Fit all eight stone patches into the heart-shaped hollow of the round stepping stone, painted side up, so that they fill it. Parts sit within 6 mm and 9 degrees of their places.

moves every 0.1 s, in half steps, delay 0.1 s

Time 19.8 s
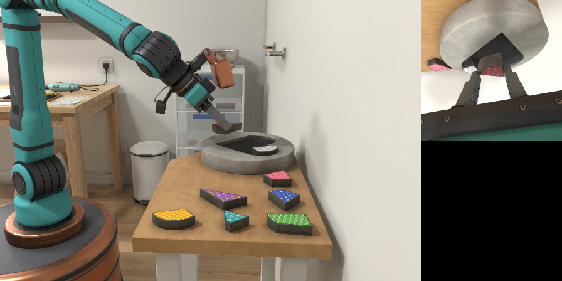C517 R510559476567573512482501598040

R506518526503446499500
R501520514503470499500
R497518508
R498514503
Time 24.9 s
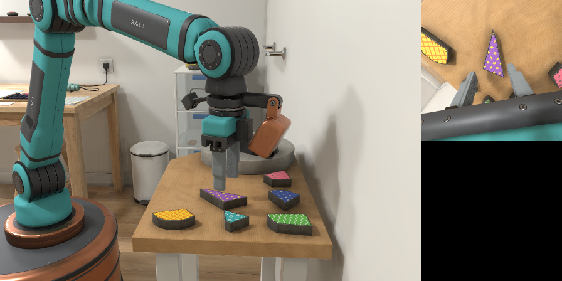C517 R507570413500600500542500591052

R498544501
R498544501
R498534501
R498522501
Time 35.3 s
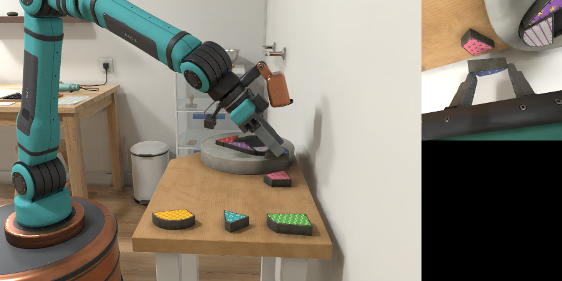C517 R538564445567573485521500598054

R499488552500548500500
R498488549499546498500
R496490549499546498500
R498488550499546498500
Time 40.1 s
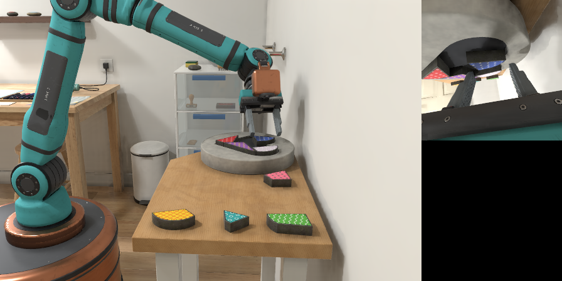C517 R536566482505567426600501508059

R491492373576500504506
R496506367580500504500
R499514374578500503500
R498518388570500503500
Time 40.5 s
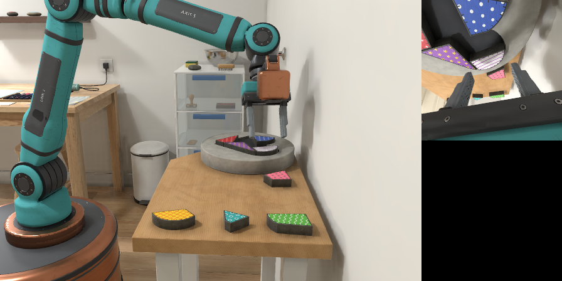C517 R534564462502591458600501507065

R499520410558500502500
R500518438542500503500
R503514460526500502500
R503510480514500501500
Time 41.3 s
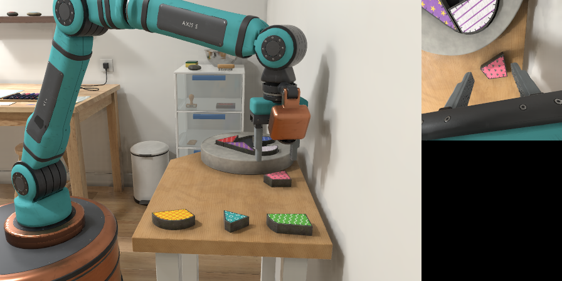C517 R535570442500600500600500507065

hold
hold
R498512502
R498528502
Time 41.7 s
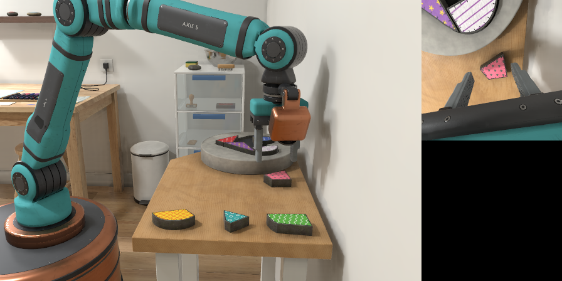C517 R535570442500600500600500507065

R498540502
R500538502
R498528502
R498516502
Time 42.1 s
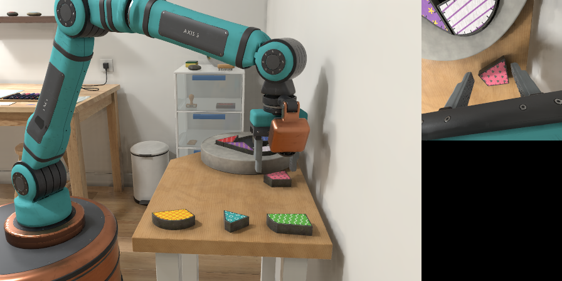C517 R535576442500600500600500507065

R498506502
R498500502500500498483
hold
hold
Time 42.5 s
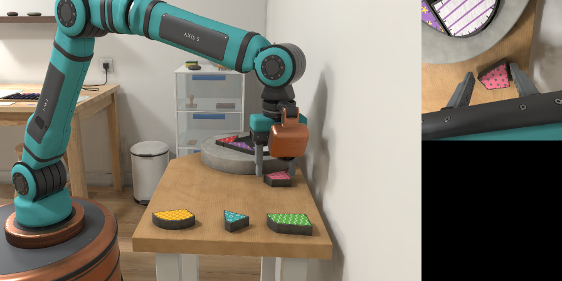C517 R535578442500600500600500507053

hold
R498494502
R498482502
R496462504500498500500
R487432511500482500500
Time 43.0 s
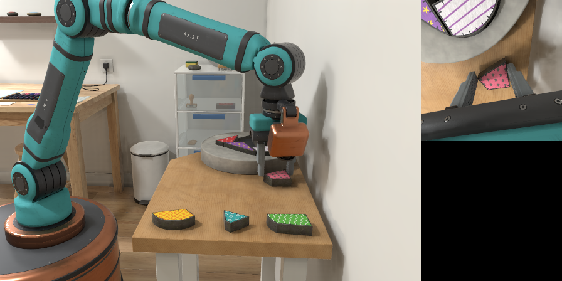C517 R535577442500600500600500507052

R474412520500462500500
R456420536500430500500
R440442549500406500500
R436470558500388500500
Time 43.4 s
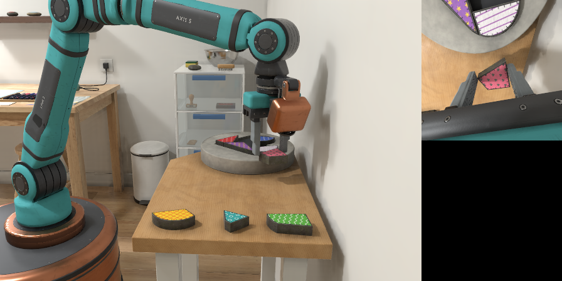C517 R531565446500600500595500531052

R440482560500382500500
R455490559500380500500
R466492558500380500500
R476492557500380500500
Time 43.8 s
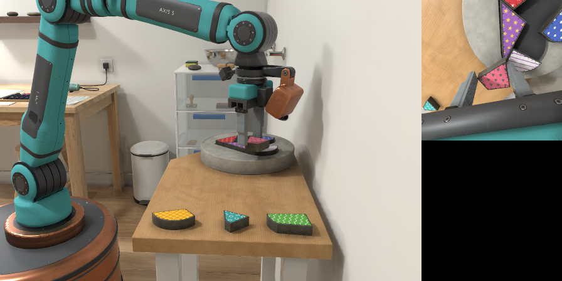C517 R523563454500600500562500579052

R478492557500380500500
R483492556500380500500
R488494556500380500500
R496492558500380500500
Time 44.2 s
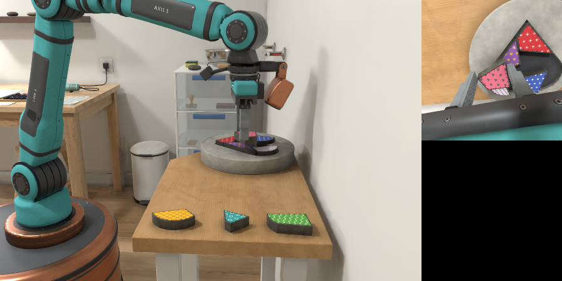C517 R519562464500600500488500599052

R503492556500380500500
R508494555502382501500
R514494553502386501500
R517498547501398498500
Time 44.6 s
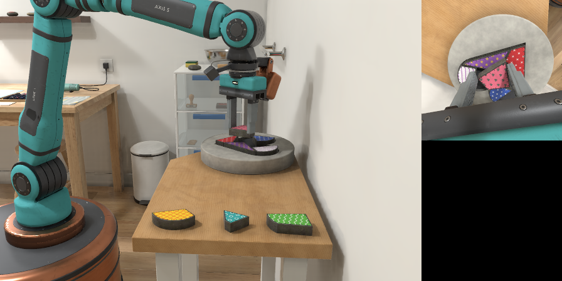C517 R520562473500600500428500569052

R518502537502416499500
R513508525500444500500
R506514515500470500500
R502516506
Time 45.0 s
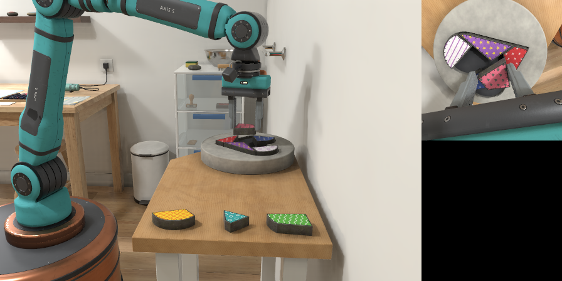C517 R522563479500600500405500530052

R499512502
hold
hold
hold
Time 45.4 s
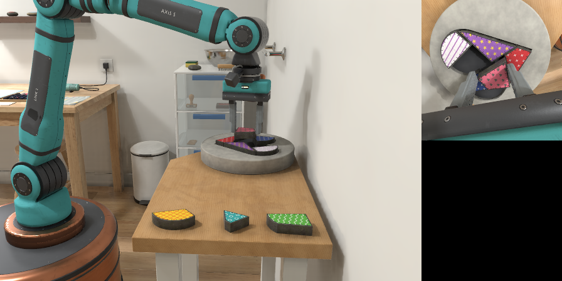C517 R523565479500600500404500528052

R499496502
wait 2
R499498502500498500500
R498504501
R498508501
R498510501
R499510502
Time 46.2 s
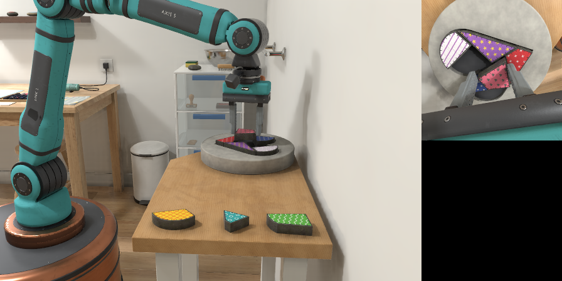C517 R523566479500600500404500527052

R499510502
R499512502
R498512501
R498512501
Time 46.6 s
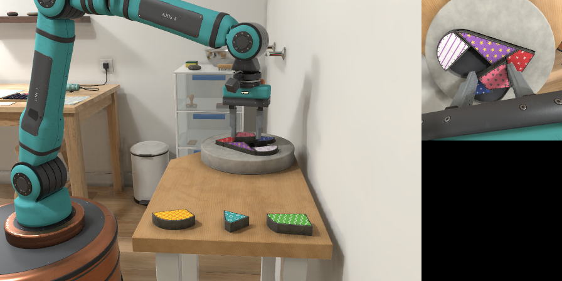C517 R523569480500600500404500527052

hold
hold
hold
hold
R499498502500500500510
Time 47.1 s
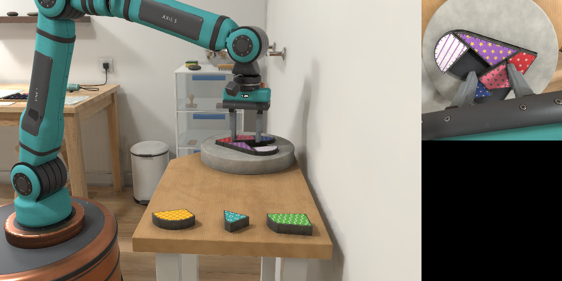C517 R523570479500600500404500527052

R499498502500500500505
hold
hold
R496490501
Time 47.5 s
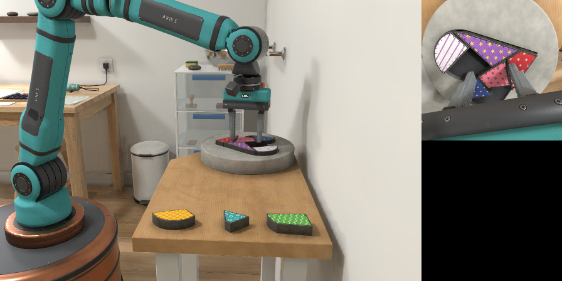C517 R523570479500600500404500527057

R496474501
R489460482500514500500
R474456443500544500500
R454464401500576500500
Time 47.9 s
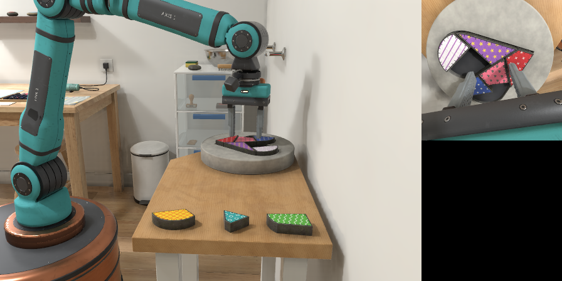C517 R522567478500600500405500530057

R441476370500600500500
R435488360500610500510
R433494356498612501500
R431500355499612501500
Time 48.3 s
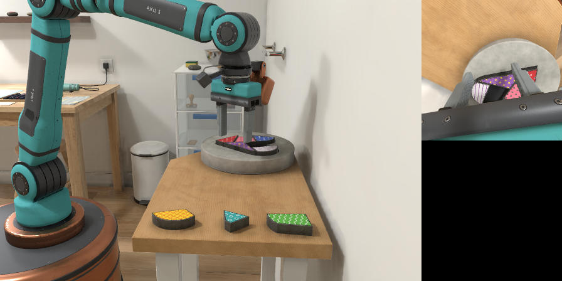C517 R513563458500600501434499575067

R432502353497612500500
R431506354497612501500
R434508354497612501500
R433510356498612502500
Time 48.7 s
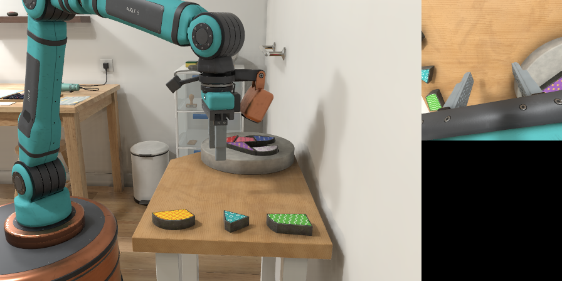C517 R502564433500600501493499600067

R433514355498612500500
R435514361498608500500
R441514372498600501500
R451516395498582501500
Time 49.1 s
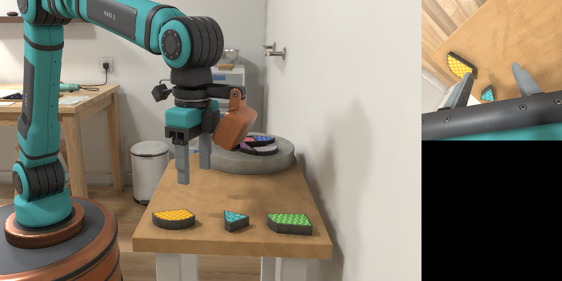C517 R493566412500600501547499588067

R463514423498560501500
R476512451499540501500
R487508472497522500500
R493506487497512500500
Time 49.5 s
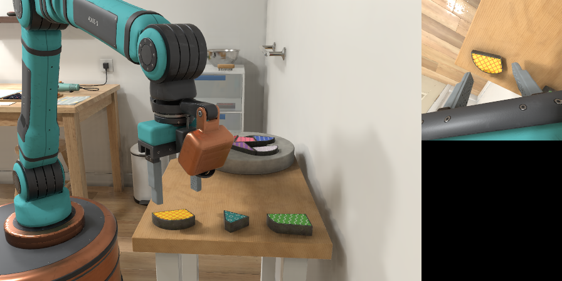C517 R486569397500600501579500561067

hold
R496498499500502500500
hold
R499498502
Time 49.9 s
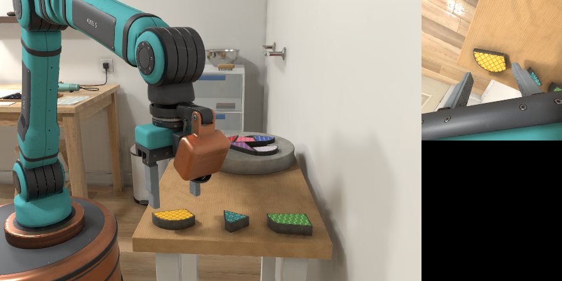C517 R485570395500600500581500558067

hold
hold
hold
R499514502
R499532502
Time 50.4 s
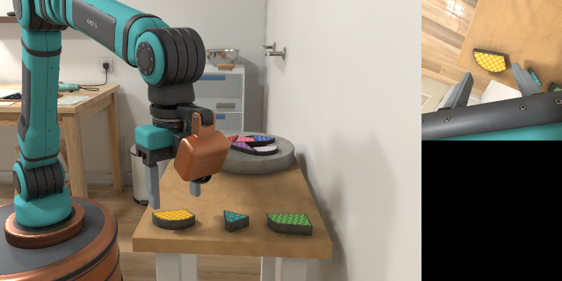C517 R485570395500600500581500558067

R499546502
R499544502
R498532503
R498520503
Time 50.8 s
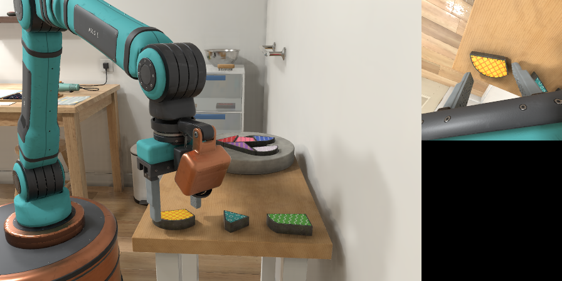C517 R486577395500600500581500558067

hold
R499500502500500500483
hold
hold
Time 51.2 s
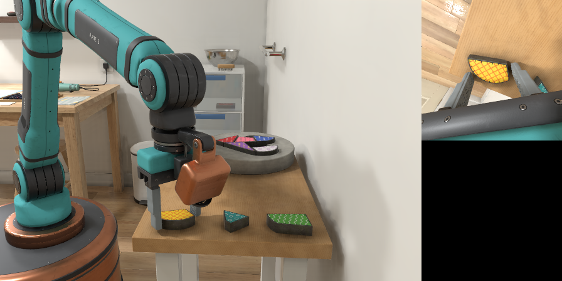C517 R485580395500600500581500558055

hold
R499494502
R499482502
R501466506500496500500
R514450532498476499500
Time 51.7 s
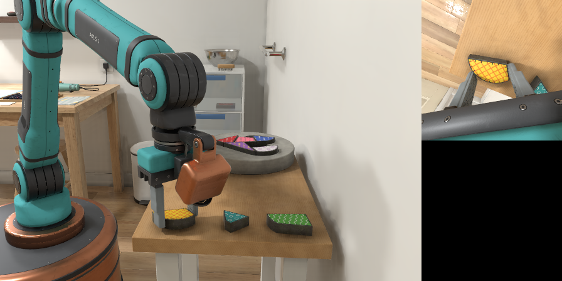C517 R486579395500600500581500558054

R529442565498452499500
R548446605500424500500
R560456628500406500500
R567466641501396499500
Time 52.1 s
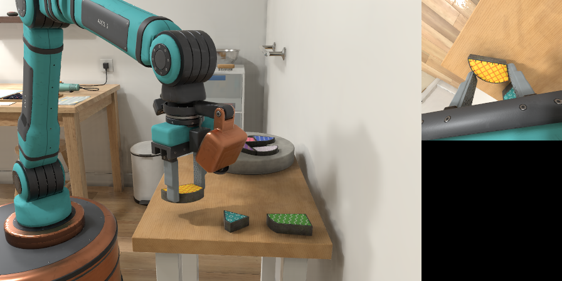C517 R490571404500600499567501574054

R569474646502392499500
R569478649502390499500
R571480650502390499500
R571482650502390500500
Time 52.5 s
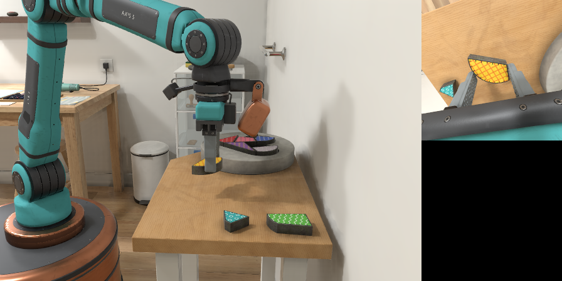C517 R503566430500600499504501600054

R571482651502390500500
R571484648502390500500
R571486650501388498500
R572486650501388498500
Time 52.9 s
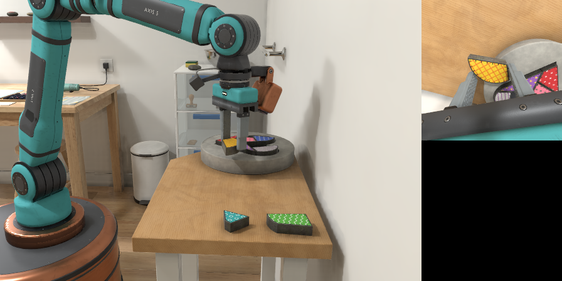C517 R513564451500600500451500587054

R571488651501388498500
R571492649501390501500
R569496643501394502500
R560500626502408499500
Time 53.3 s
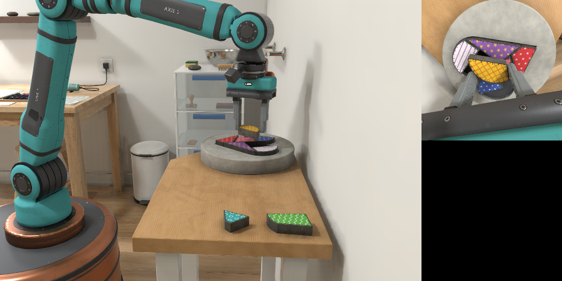C517 R526563479500600499406500533054

R549502603502424499500
R531510567502450498500
R517516536
R505516514500490500500
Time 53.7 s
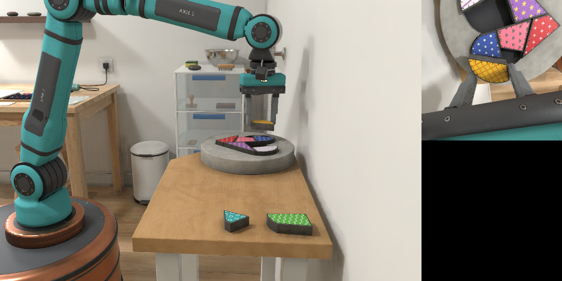C517 R534564495500600500400500492054

R499510506
R500504504
hold
hold
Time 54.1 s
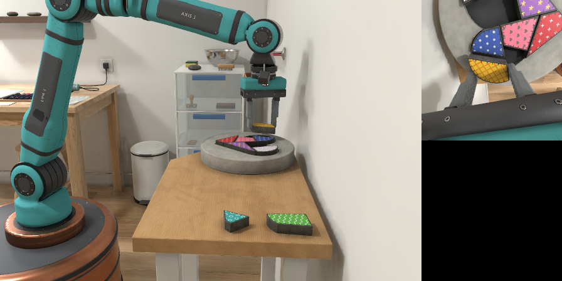C517 R535566496500600500401500490054

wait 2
R498498500
R496502502500498500500
R496506502
R496510502
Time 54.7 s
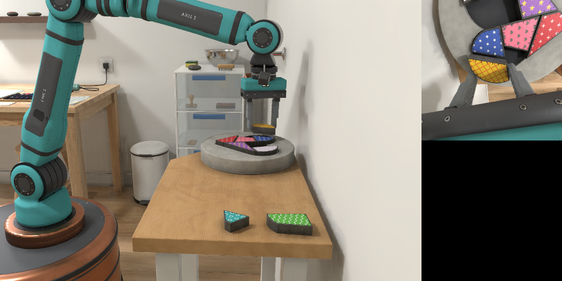C517 R535567496500600500401500490054

R498512502
R498512502
R498512502
R498510502
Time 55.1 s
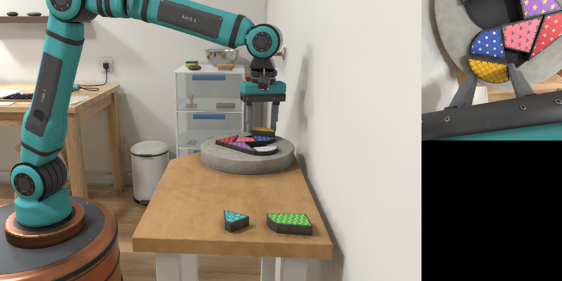C517 R535569496500600500401500489054

R498512502
R498512502
R498512502
hold
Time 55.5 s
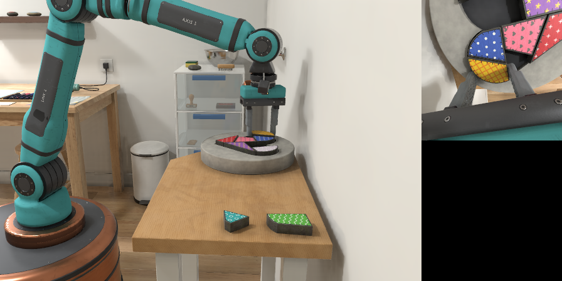C517 R535572496500600500401500489054

hold
hold
R498498502500500500510
R498498502500500500505
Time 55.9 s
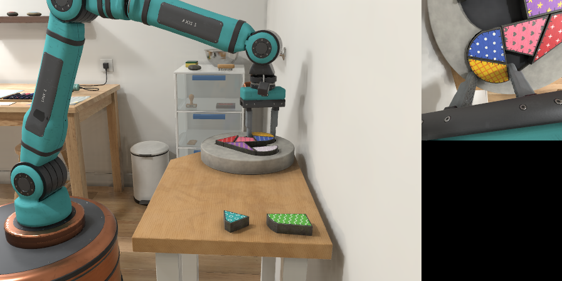C517 R535573496500600500401500489054

hold
hold
R500492502
R500476502
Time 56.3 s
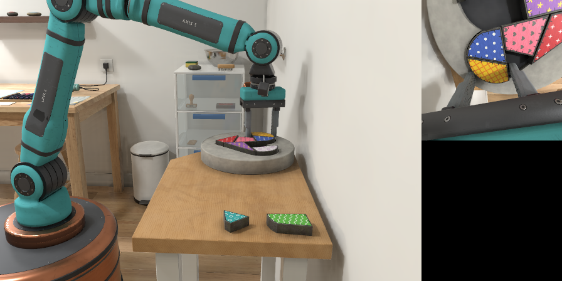C517 R534573496500600500401500489059

R498462486
R494454445
R489460400500502500500
R488472366
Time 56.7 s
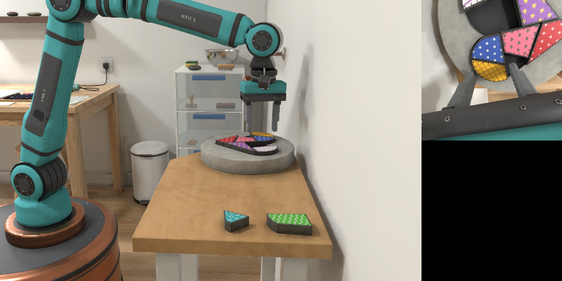C517 R534568493500600500401500489059

R488482352500504500519
R488490346500504500500
R489496346498506500500
R490498344
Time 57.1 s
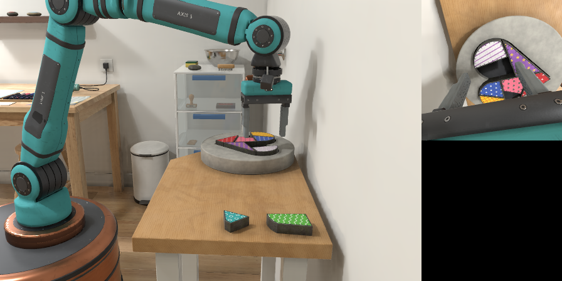C517 R533565467500600501400500491078

R493500345498504500500
R494500345498504500500
R495502345
R496504345498504500500
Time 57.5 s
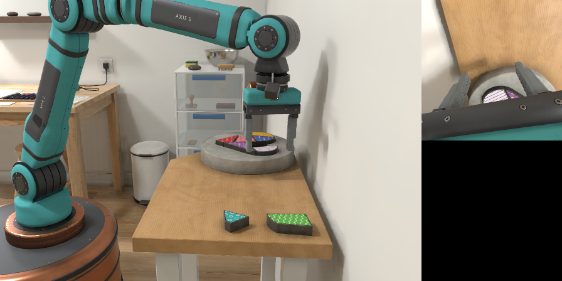C517 R532565441500600501400500494078

R497506346498504500500
R497508346
R496510352498504500500
R496510366498504500500
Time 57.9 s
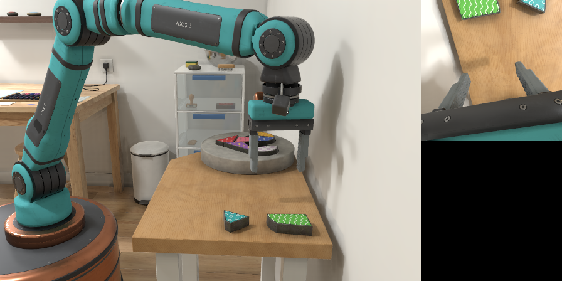C517 R532566418500600501400500495078

R499512390
R503510420
R506508448
R505506472500502500500
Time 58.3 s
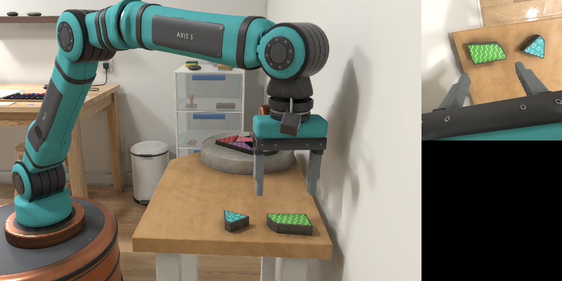C517 R532569397500600500400500497078

R502504486
R500502494
hold
hold
